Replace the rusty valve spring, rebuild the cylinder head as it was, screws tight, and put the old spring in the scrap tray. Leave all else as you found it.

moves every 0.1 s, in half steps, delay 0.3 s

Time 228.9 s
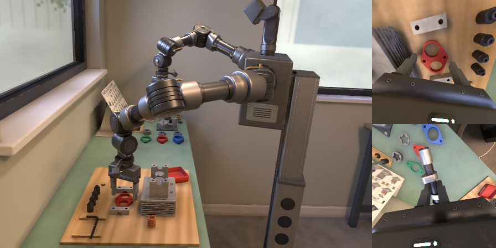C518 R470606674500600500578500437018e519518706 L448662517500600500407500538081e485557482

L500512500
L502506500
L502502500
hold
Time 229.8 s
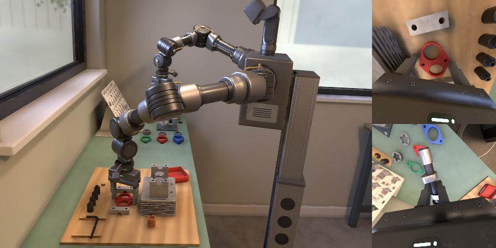C518 R470606674500600500578500437018e519518706 L448666517500600500407500538081e484559483

hold
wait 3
L502488498e498488500
L502474498
L504446500
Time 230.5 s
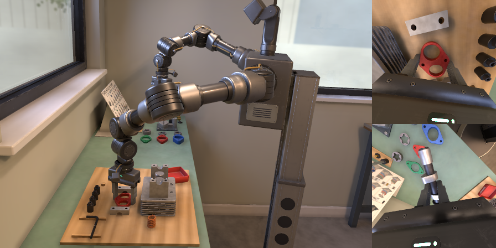C518 R470606674500600500578500437018e519518706 L448666517500600500407500538067e484560484

L510420501
L526392502
L544378501e529428462
L568380500
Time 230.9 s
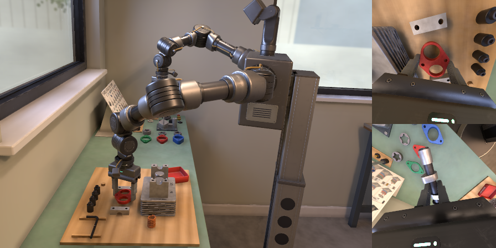C518 R470606674500600500578500437018e519518706 L448660517500600500407500538067e484556482

L586394502
L608430501
L618462502
L604500501
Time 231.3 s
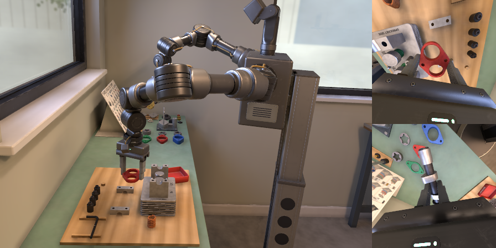C518 R470606674500600500578500437018e519518706 L457638518499600500407499538067e490543475

L572520503
L538530502
L514528501
L502520500
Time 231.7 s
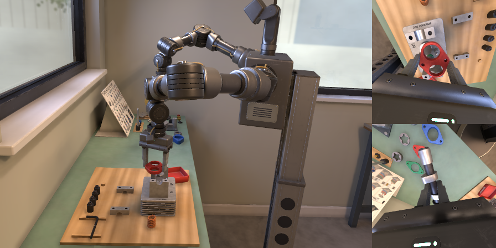C518 R470606674500600500578500437018e519518706 L477632518499600500408499538067e498541466

L502512500
hold
hold
L502500500
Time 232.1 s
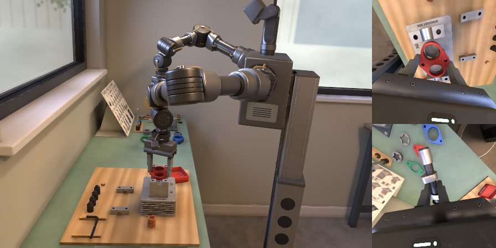C518 R470606674500600500578500437018e519518706 L480637518500600500407500538067e498544465

hold
hold
hold
hold
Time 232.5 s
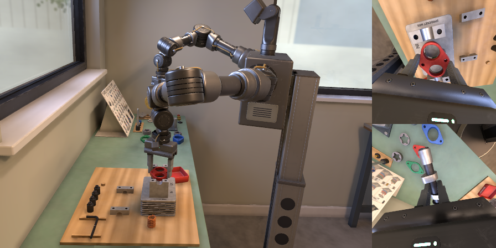C518 R470606674500600500578500437018e519518706 L480637518500600500407500538067e498544465

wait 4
L502502500
L502506500
L502510500e496498506
L500512498
L500510498
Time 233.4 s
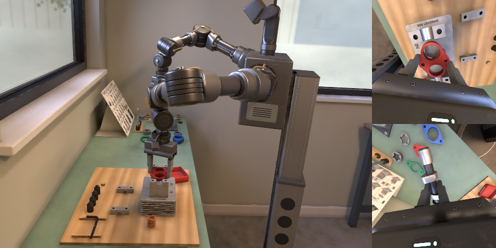C518 R470606674500600500578500437018e519518706 L480637518500600500407500538067e498544465

L502510500500502500500
L502510500
L502510500
L502510498
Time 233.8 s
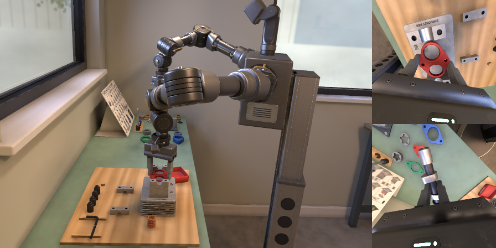C518 R470606674500600500578500437018e519518706 L480640518500600500408500538067e497544466

L502512498
L502510498
hold
hold
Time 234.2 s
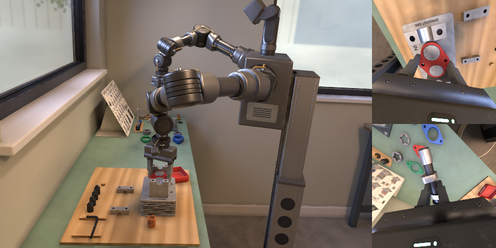C518 R470606674500600500578500437018e519518706 L480642518500600500408500539067e497546466

L502500498500500500514
hold
hold
hold
hold
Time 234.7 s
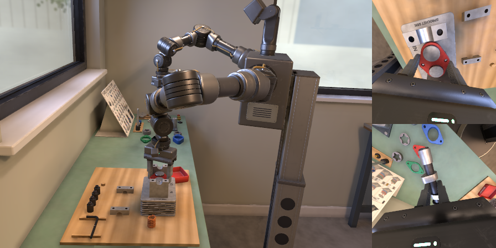C518 R470606674500600500578500437018e519518706 L480643518500600500408500539067e497546466

L500492500
L500484500
L500476500
L502468500
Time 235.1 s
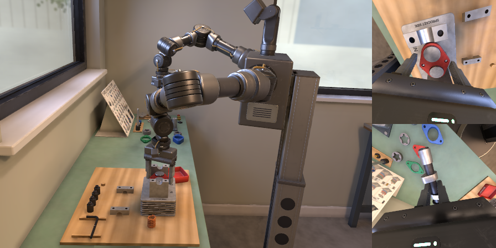C518 R470606674500600500578500437018e519518706 L480643518500600500408500539081e497546466

L502452500
L502438500
L502424500
L502418498e514446499
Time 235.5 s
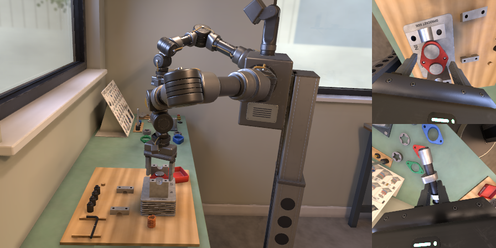C518 R470606674500600500578500437018e519518706 L480639518500600500408500539081e498544466

L502426498e514440501
L502442500
L502468500
hold
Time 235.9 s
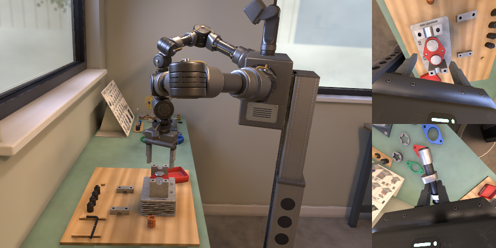C518 R470606674500600500578500437018e519518706 L480626518500600501408500539081e500537464

hold
hold
hold
hold
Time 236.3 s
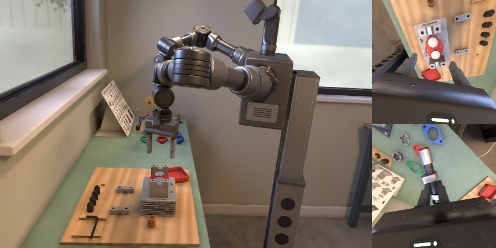C518 R470606674500600500578500437018e519518706 L480618518500600500408500539081e502531464

hold
L502500500
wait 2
B500500503
B500500511
B500500524
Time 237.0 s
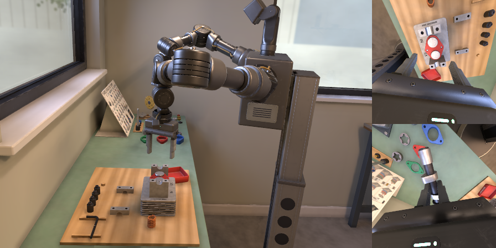C518 R470606674500600500578500437018e519518706 L480618518500600500408500539081e502531464

R500494496 B500500538
R501494492 L502500494 B500500550
B500500560
R500494494 L504500494 B500500567
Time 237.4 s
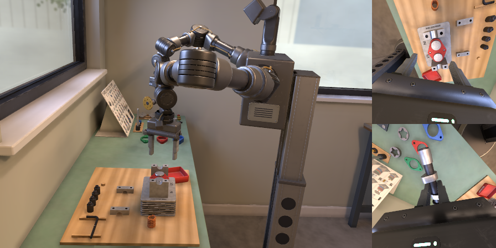C518 R466606669500600500581500441018e516518704 L484618514500600500406500535081e505531462

B500500574
R502494498 B500500578
B500500581
B500500581
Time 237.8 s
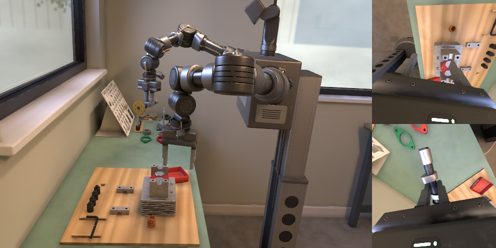C518 R455606643500600500590500456018e499518688 L499618494500600500402500517081e528531448

B500500577
B500500574
B500500566
B500500557
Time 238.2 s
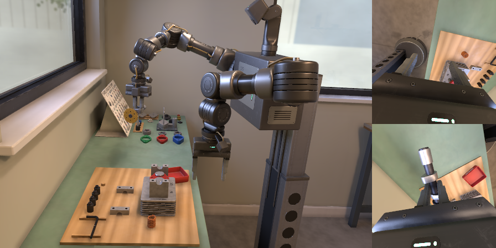C518 R447606609500600500598500478018e479518663 L524618474500600500400500494081e563531436

B500500546
R500496504 B500500535
L498498504 B500500523
R500496506
